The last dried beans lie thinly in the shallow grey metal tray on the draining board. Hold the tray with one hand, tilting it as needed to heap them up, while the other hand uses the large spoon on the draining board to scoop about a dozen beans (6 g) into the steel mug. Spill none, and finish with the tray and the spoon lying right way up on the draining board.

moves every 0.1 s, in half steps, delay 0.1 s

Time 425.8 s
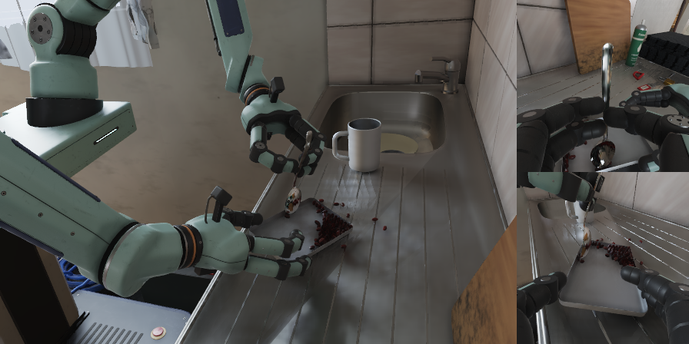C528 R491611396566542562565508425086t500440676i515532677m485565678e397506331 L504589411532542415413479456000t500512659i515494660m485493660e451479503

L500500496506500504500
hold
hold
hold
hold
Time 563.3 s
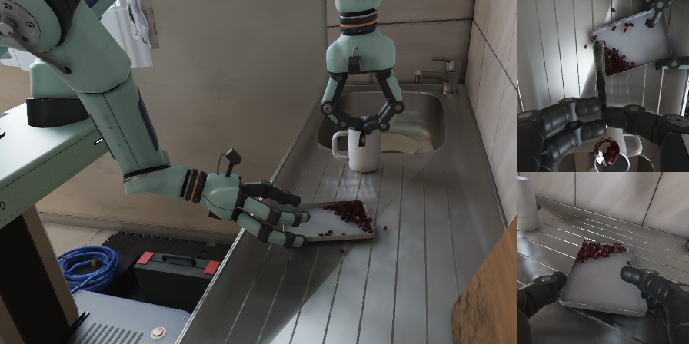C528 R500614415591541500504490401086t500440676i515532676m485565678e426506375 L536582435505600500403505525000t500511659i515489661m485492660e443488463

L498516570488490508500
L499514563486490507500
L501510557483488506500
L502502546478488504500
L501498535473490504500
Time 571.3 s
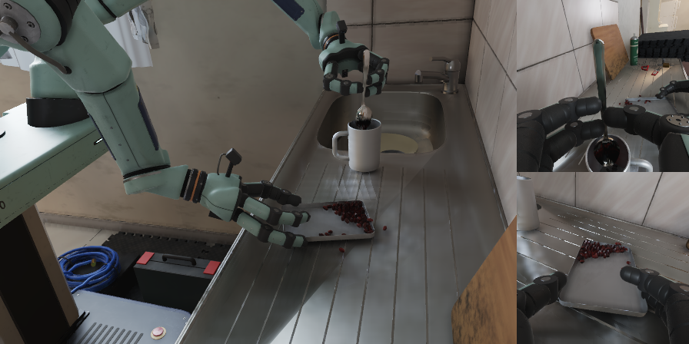C528 R500614415591541500504490401086t500440676i515532676m485565678e426506375 L543575467516528405401505485000t500511659i515489661m485492660e457496535

hold
hold
hold
hold
hold
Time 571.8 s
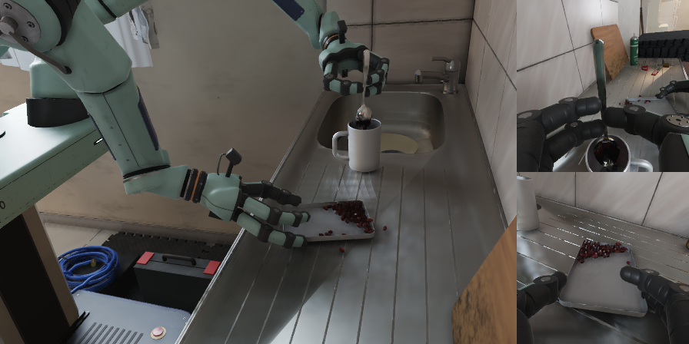C528 R500614415591541500504490401086t500440676i515532676m485565678e426506375 L543575467516528405401505485000t500511659i515489661m485492660e457496535

hold
hold
hold
hold
hold
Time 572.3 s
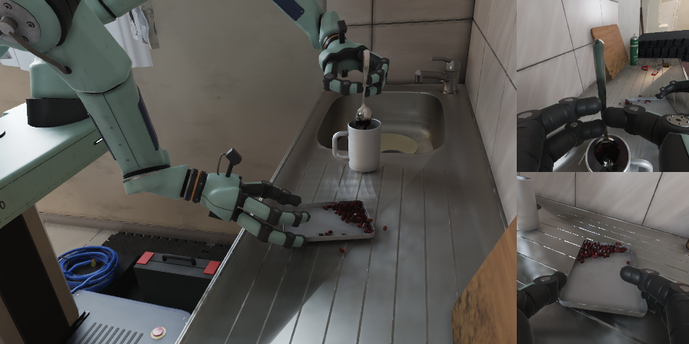C528 R500614415591541500504490401086t500440676i515532676m485565678e426506375 L543575467516528405401505485000t500511659i515489661m485492660e457496535

hold
hold
hold
hold
hold
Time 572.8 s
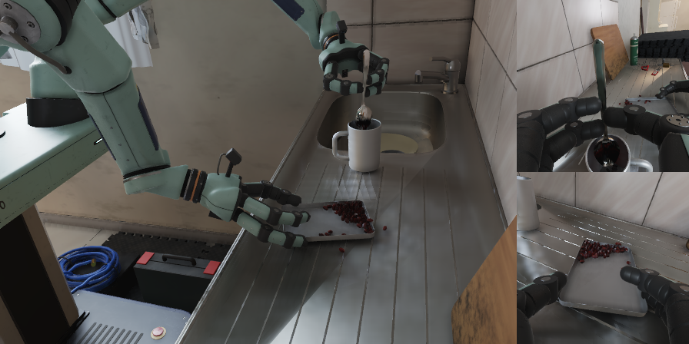C528 R500614415591541500504490401086t500440676i515532676m485565678e426506375 L543575467516528405401505485000t500511659i515489661m485492660e457496535

hold
hold
hold
hold
hold
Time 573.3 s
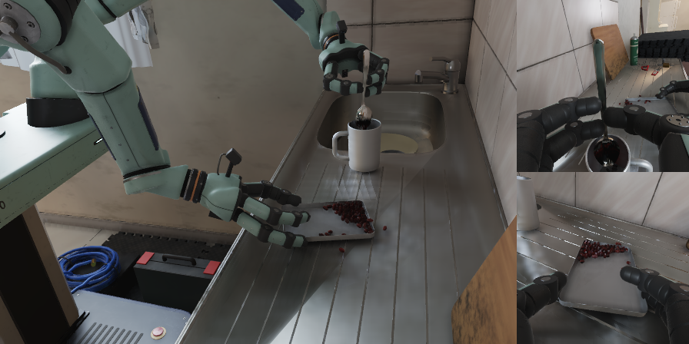C528 R500614415591541500504490401086t500440676i515532676m485565678e426506375 L543575467516528405401505485000t500511659i515489661m485492660e457496535

hold
hold
hold
hold
hold
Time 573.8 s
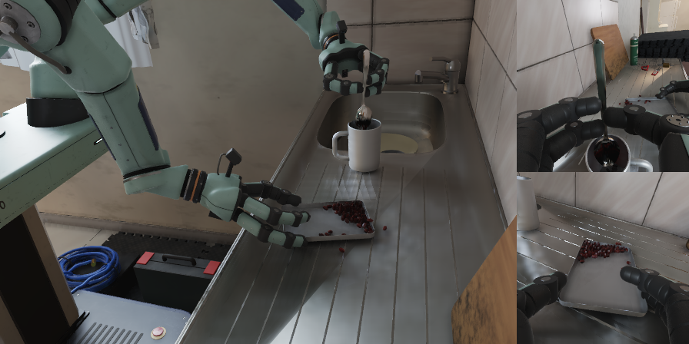C528 R500614415591541500504490401086t500440676i515532676m485565678e426506375 L543575467516528405401505485000t500511659i515489661m485492660e457496535

hold
hold
hold
hold
hold
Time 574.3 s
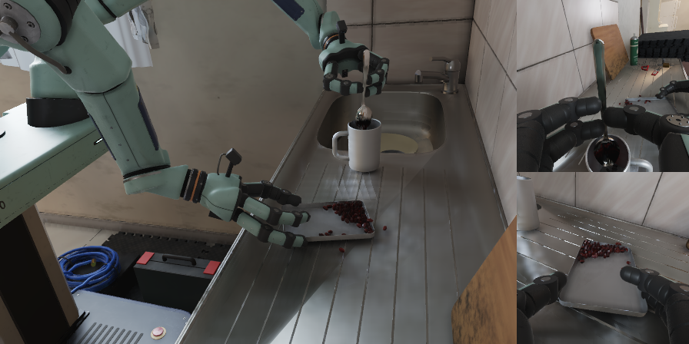C528 R500614415591541500504490401086t500440676i515532676m485565678e426506375 L543575467516528405401505485000t500511659i515489661m485492660e457496535

hold
hold
hold
hold
hold
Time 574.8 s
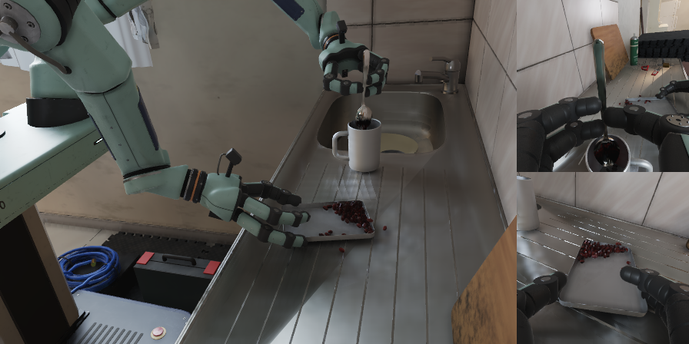C528 R500614415591541500504490401086t500440676i515532676m485565678e426506375 L543575467516528405401505485000t500511659i515489661m485492660e457496535

hold
hold
hold
hold
hold
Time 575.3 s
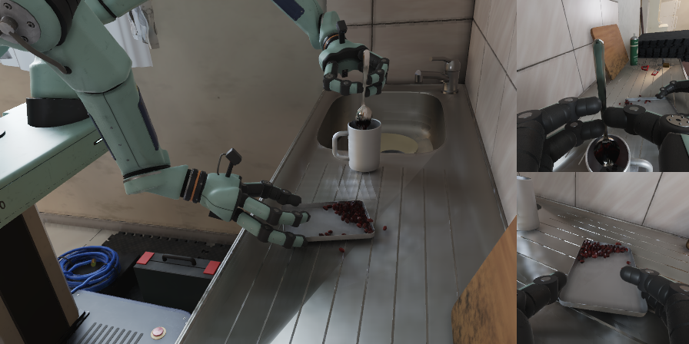C528 R500614415591541500504490401086t500440676i515532676m485565678e426506375 L543575467516528405401505485000t500511659i515489661m485492660e457496535

hold
hold
hold
hold
hold
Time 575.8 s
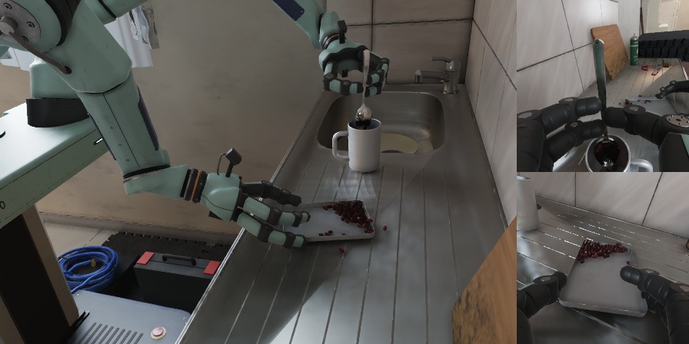C528 R500614415591541500504490401086t500440676i515532676m485565678e426506375 L543575467516528405401505485000t500511659i515489661m485492660e457496535

hold
hold
hold
hold
hold
